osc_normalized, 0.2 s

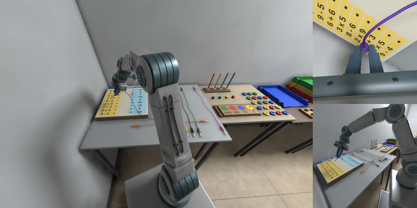R 636 142 159, 26 40 -88, -92 -19 -36, 13. Base. Head -23 43. Camera 0 117 587, 67 -29 -68, -39 -92 0

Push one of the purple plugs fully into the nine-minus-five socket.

[0.111, -0.142, 0.072, -0.328, -0.053, 0.161, 1.00, 0.000, 0.000, 0.000, 0.000, 0.000]
